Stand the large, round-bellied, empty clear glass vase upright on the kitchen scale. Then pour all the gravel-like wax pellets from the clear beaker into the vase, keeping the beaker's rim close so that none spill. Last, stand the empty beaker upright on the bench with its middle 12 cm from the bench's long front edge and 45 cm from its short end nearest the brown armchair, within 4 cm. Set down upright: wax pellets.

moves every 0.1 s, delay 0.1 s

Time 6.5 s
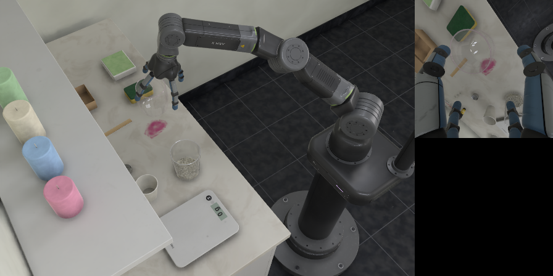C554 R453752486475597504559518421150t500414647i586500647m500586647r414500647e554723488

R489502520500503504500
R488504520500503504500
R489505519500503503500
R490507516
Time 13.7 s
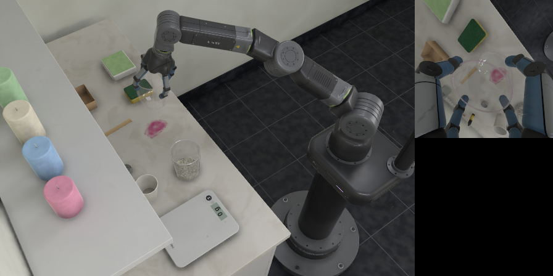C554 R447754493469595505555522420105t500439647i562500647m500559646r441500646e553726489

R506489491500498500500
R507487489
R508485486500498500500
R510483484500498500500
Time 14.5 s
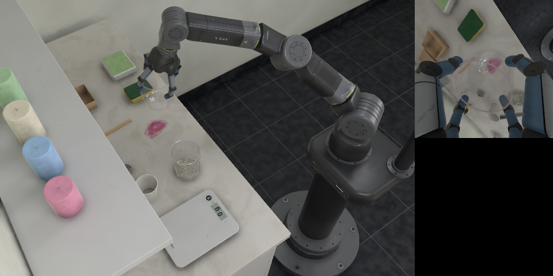C554 R453744484469595504559522423105t500439647i562500647m500559646r441500646e557719488

R512479473500496500500
R513480472500496500500
R514481470500496500500
R516483468499495500500
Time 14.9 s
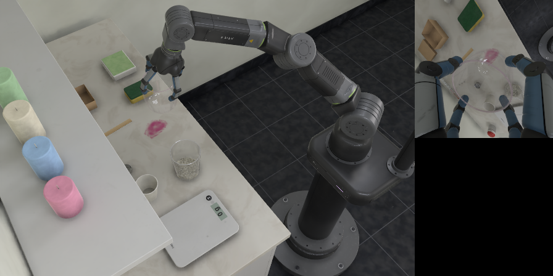C554 R457738474469595502563523426105t500439647i562500647m500559646r441500646e559716486

R518487467499495499500e512485496
R519489464500494499500
R518491462500494500500
R518492459500494500500
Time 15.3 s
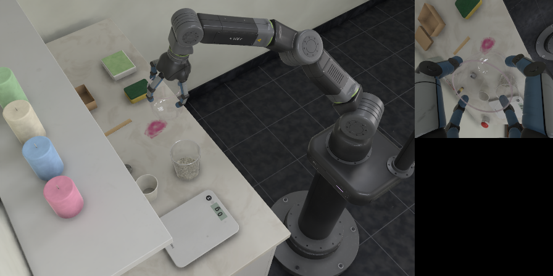C554 R463734462469595500568522430105t500439647i562500647m500559646r441500646e563711485

R517493458500494500500
R517494456500493500500
R517494454500493500500
R517496454499493500500e505492488
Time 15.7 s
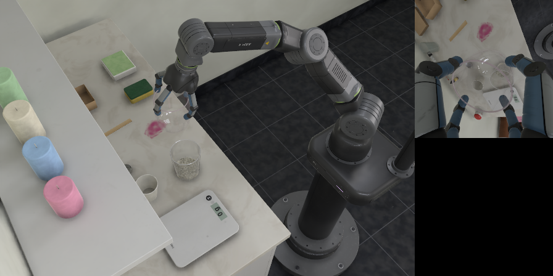C554 R469732448469595498573522435105t500439647i562500647m500559646r441500646e566708483

R516497453499493500500
R515498453500493500500
R514499453500493500500r525496497
R513501453500493500500
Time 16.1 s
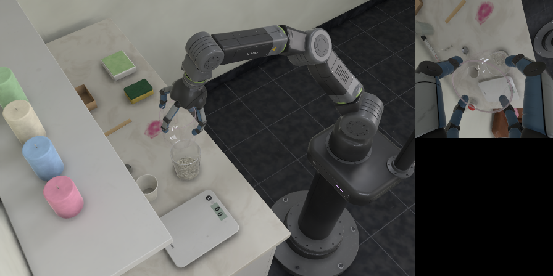C554 R474731432469595495578522441105t500439647i562500647m500559646r441500646e567706478

R512503453500493500500
R511505453500492500500
R509506453500492500500e494503479
R508507454500493500500e494503478
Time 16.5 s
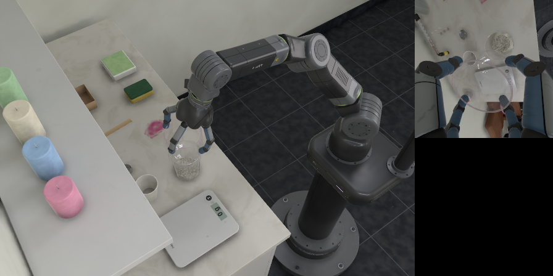C554 R478733414470595492583522449105t500438647i562500647m500559646r441500646e564707472

R507507455499493500500
R507508457500494500500
R506509459500494500500
R506510462500494500500
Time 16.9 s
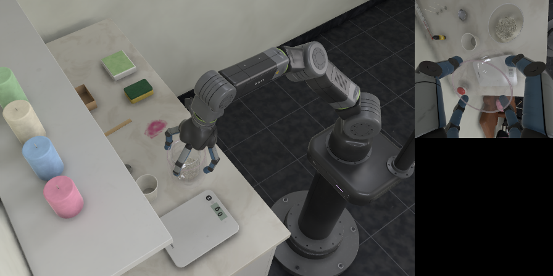C554 R481735401471595490586522455105t500438647i562500647m500559646r441500646e562709465

R505512465500494500500
R505515466500495500500
R504519467500495500500
R504521470499496500500
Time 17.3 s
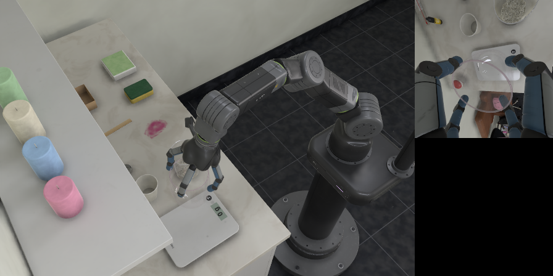C554 R482740389471595489589522460105t500438647i562500647m500559646r441500646e559712459

R504522473499496500500e496505490
R503522479
R502522485500498501500
R500521491
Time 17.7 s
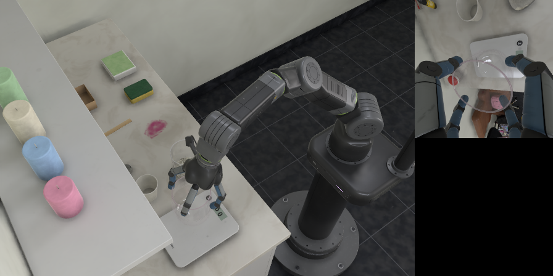C554 R483748381472595487590522463105t500438647i562500647m500559646r441500646e558714456

R500521495
R500520497
R500519498
R500516499
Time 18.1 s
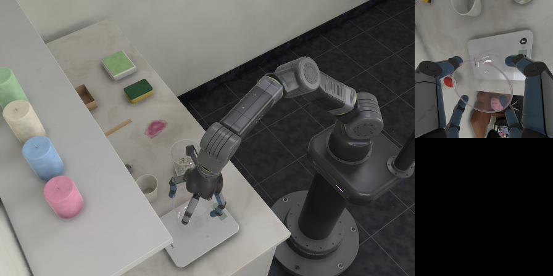C554 R483755380471595487590522464105t500438647i562500647m500559646r441500646e557715458

R500513499
R501508499
R501505500
hold
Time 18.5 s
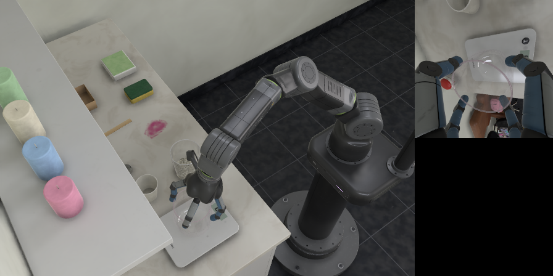C554 R483759379471595487590522464105t500438647i562500647m500559646r441500646e556715459

R500501501
R500500500
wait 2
R500500500
hold
R500502500
R500503500
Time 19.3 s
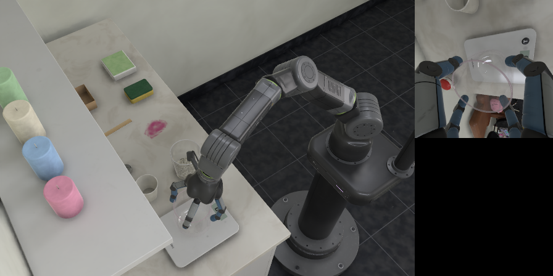C554 R483760379471595487590522464105t500438647i562500647m500559646r441500646e556715459

R500504500
R500504500
R500505500
R500505500
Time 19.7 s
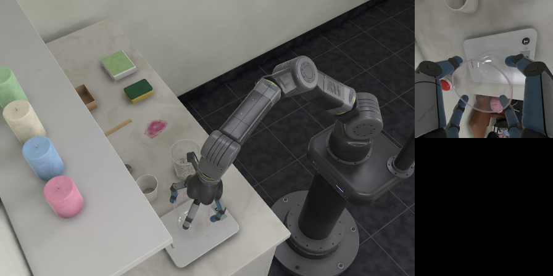C554 R483761379471595487590522464105t500438647i562500647m500559646r441500646e556716460

R501505500
R501504500
hold
R500501500
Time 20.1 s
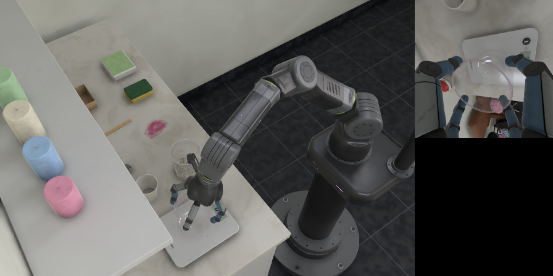C554 R483763379471595487590522464105t500438647i562500647m500559646r441500646e556716460

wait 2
R500500500
hold
R500501500
hold
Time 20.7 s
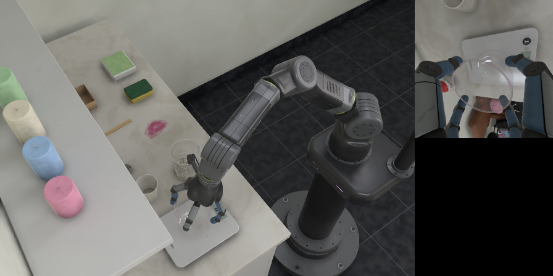C554 R483763379471595487590522464105t500438647i562500647m500559646r441500646e555716460

R500501501
hold
hold
R500501500
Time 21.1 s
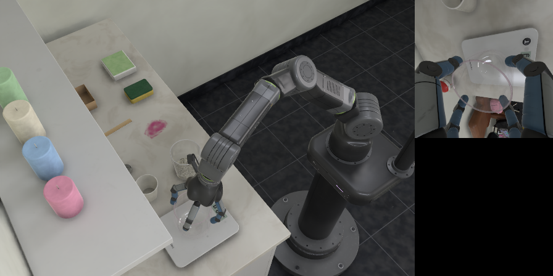C554 R483763380471595487591522464105t500438647i561500647m499559646r441500646e555716461

Rt499517499i475500498
hold
Rt500509500i487500500m501487500r513498500
Rt500501500i500501500m500500501r500500501
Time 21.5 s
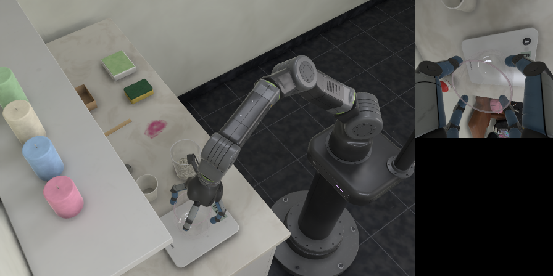C554 R483763379471595487591522464105t500438647i562499647m499559647r441500647e555716461

Rt500499500i501500500m500501500r499500500
Rt500499500i502500500m500501500r499500500
Rt500498500i502500500m501502500r499500500
R500501500t500498500i503500500m501502500r498500500
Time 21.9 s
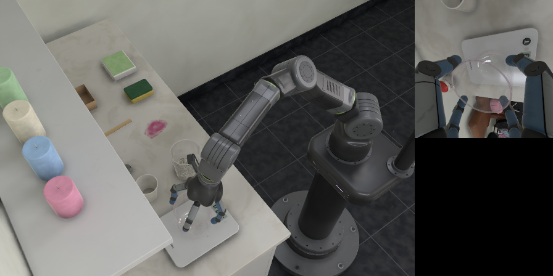C554 R483764380471595487591522464110t500435647i564500647m499561647r438500647e555716461

Rt500492500i508500500m501510500r490500500
Rt500488500i513500500m500514500r486500500
Rt500487500i517500500m500517500r483500500
Rt500486500i515500500m500517500r484500500
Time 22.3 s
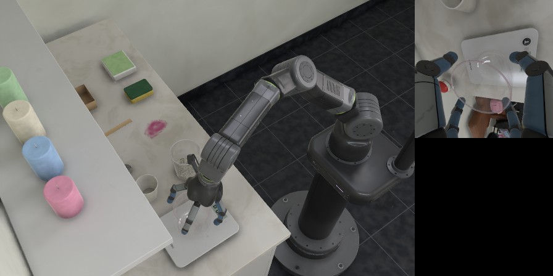C554 R483764380471595487590522464135t500424647i577500647m500575647r425500647e555716461

Rt500491500
Rt500495500
Rm500501500r499500500
hold
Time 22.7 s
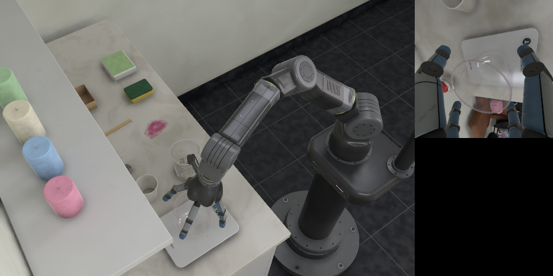C554 R483764380471595487590522464150t500414647i586500647m500586647r414500647e555716461

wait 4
R500499500
R500498500
R500495500
R500492500
R501489500
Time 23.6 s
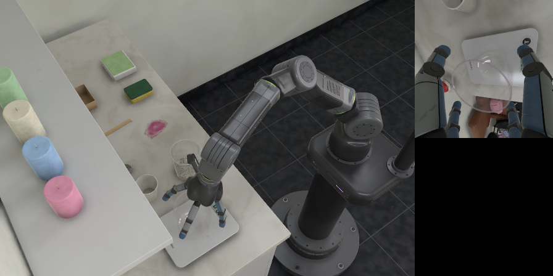C554 R483762380471595487590522464150t500414647i586500647m500586647r414500647e556716460

R501486500e504496495
R502484500e505495494
R502482501
R502480502
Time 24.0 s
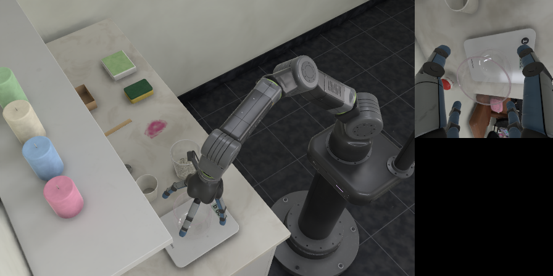C554 R484758379471595487591522464150t500414647i586500647m500586647r414500647e557714459

R503478504500500499500
R503476507499500498500
R503475511498501497500
R503478515497501497500
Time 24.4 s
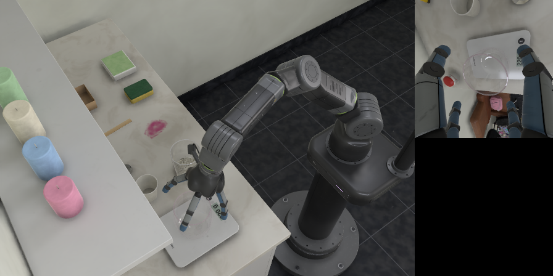C554 R485751381473595486591521464150t500414647i586500647m500586647r414500647e558713459

R504484518497501497500
R503491521496501496500
R502496522496501495500
R499500525495502495500
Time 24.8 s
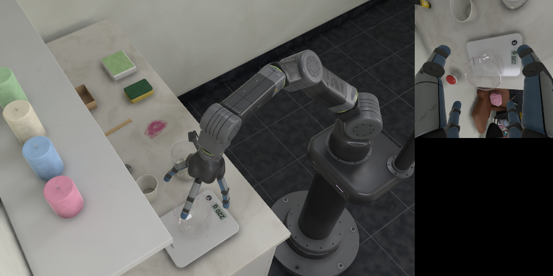C554 R486745387476596483591516462150t500414647i586500647m500586647r414500647e559712464

R497501527495502494500e502499522
R495501530494502493500
R495501531494502493500
R493501533493502493500
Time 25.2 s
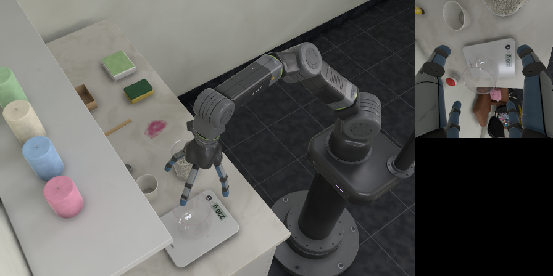C554 R485745396482596477591507459150t500414647i586500647m500586647r414500647e559712472

R493501533493502493500
R491500534493502492500
R491500533493502492500
R491501533493502492500
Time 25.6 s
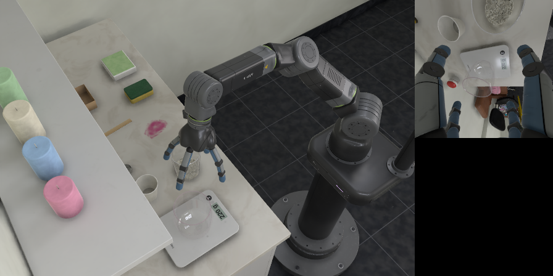C554 R483746407490595470590496457150t500414647i586500647m500586647r414500647e558715479

R492502532493502493500
R493503530494502493500e493515517
R493504528494501494500
R492506527494501494500
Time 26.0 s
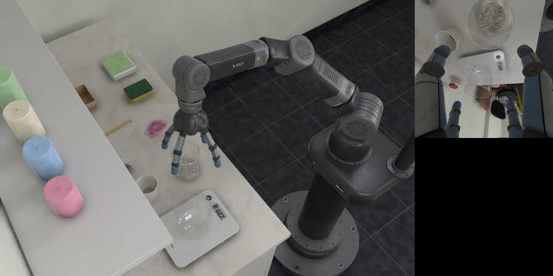C554 R480746417497593463588485455150t500414647i586500647m500586647r414500647e556719485

R493509525495501494500
R493512524495502494500
R494514522496502495500
R493515521496502495500
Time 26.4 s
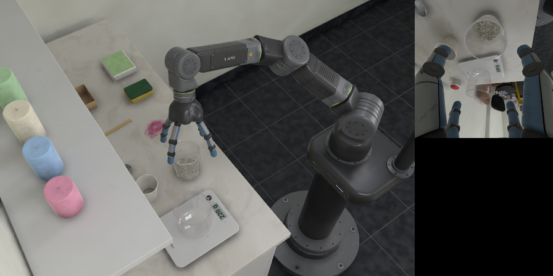C554 R478749426503590457586476455150t500414647i586500647m500586647r414500647e554724490

R494515520496501495500e493519512
R494515518496501496500e493519511
R495515517496501496500
R495513515497501497500
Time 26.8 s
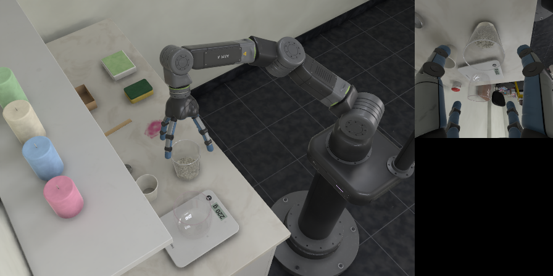C554 R476755433507588452584469455150t500414647i586500647m500586647r414500647e552730494

R495512513497501497500
R496511511
R496510510498500498500
R497508508498500498500
